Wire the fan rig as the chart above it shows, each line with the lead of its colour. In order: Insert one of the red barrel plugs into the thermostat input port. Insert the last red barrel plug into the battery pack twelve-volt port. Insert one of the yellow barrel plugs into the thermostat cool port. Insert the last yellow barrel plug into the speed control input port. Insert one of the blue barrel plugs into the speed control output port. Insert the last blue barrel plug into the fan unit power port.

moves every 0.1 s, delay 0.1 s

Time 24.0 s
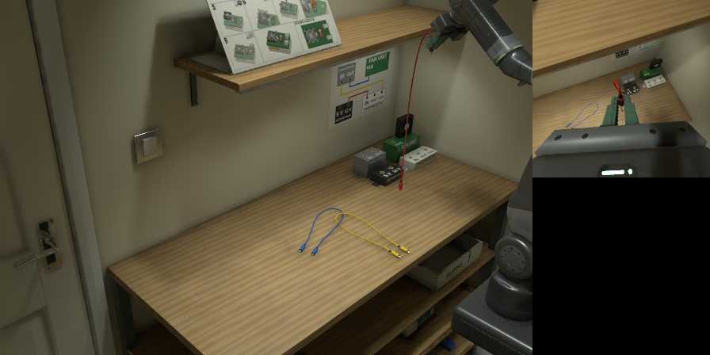C528 R622615668469576557588501547010e672609557

R518546498500496499500
R523551503499494499500
R527551509499492499500
R530548514499489499500
R532544520499488500500
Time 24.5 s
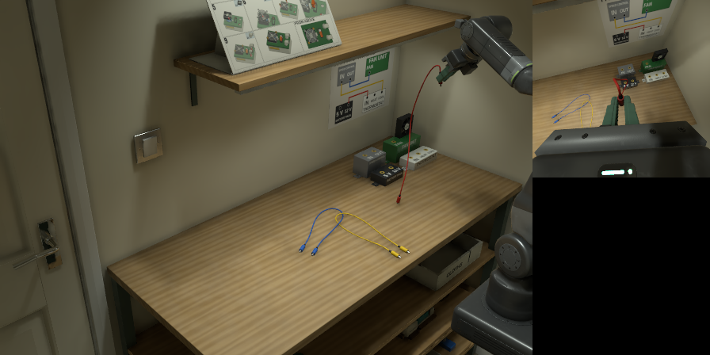C528 R633639670463577552582500557010e675609550

R534541525500489501500
R534538528501490502500
R533536531501491502500
R532536533501492503500
R531536534502493504500
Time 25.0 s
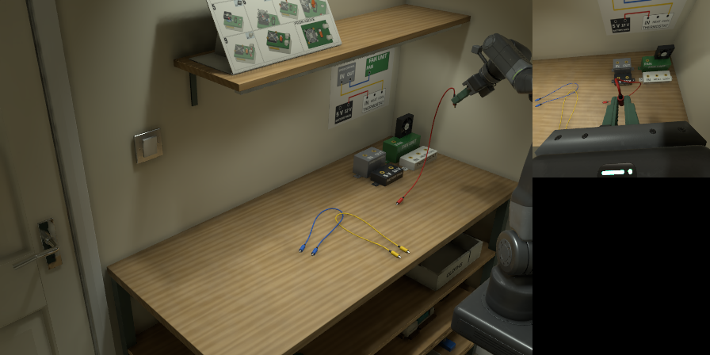C528 R652661686451575544569503572010e671609564

R528537535503495504500
R525538536503497504500
R522539537503498504500
R518540538504500504500
R510541540505502504500
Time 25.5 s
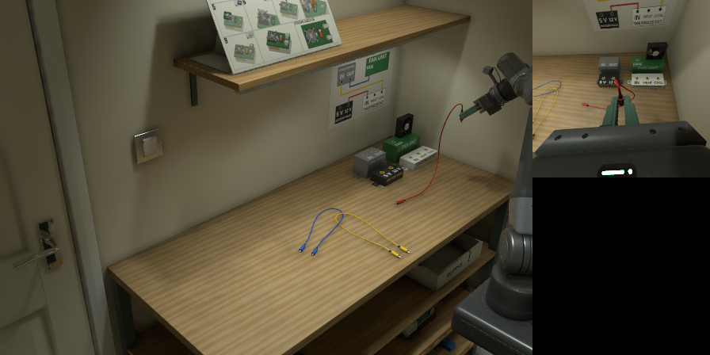C528 R667686709441568544563505578010e677616597

R502540541505503503500
R488537540504505502500
R474534538504506502500
R462530534504506501500
R456528530503506500500
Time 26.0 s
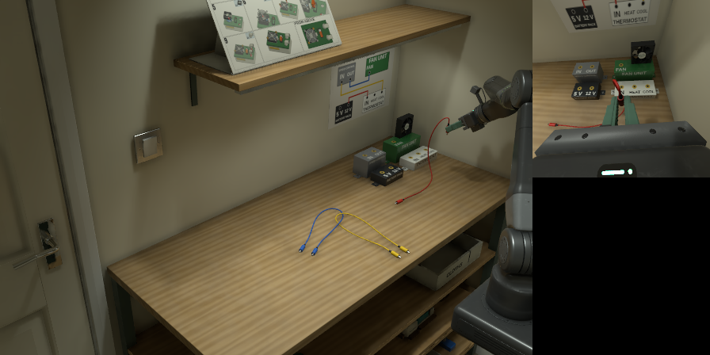C528 R661705729441562552568502573010e677624614

R458531526503505500500
R463534524502504500500
R472533520
R479530515
R486522511
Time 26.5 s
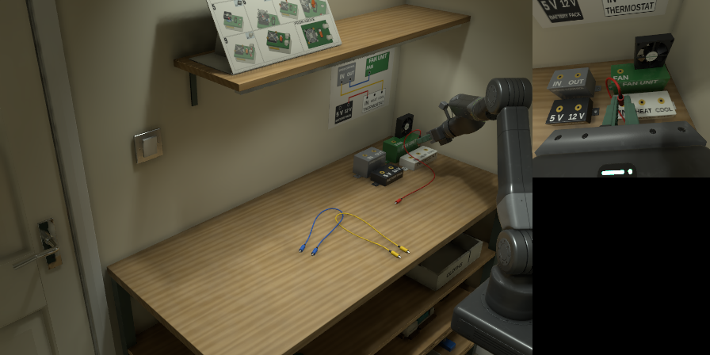C528 R642724743445560558573500569010e668635629

R491514508
R494507503
R497504501
R499502499
hold
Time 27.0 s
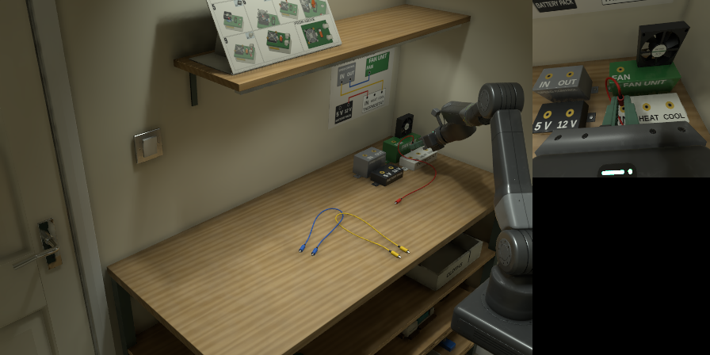C528 R638730747445560558573500569010e666640635

hold
R500499499
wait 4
R500498498
hold
R500498498
hold
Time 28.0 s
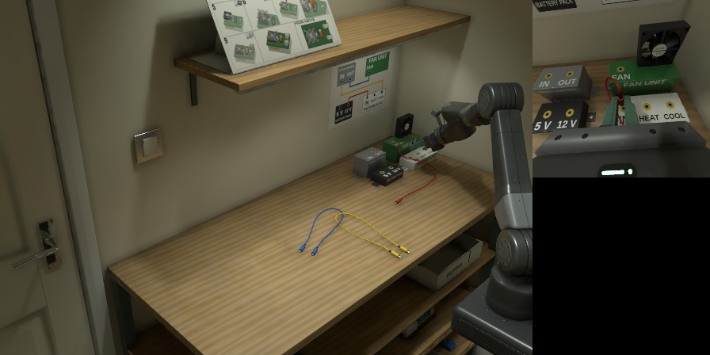C528 R638730746445560558573500569010e666640635

hold
R500502500
R501506501
R501508501
R500508500
R500507499
